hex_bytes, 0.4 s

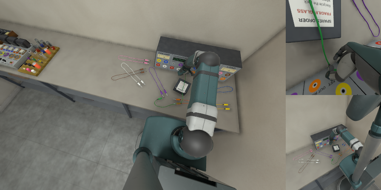R 412 872 621, 66 68 31, -74 67 8, 13, tips 17 27 107, 17 67 107, 7 44 74. Base. Camera 1778, 0 91 41, 100 0 0

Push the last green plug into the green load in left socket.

79F8646157E07AE7DCDB2800800800800800800800800800800800800
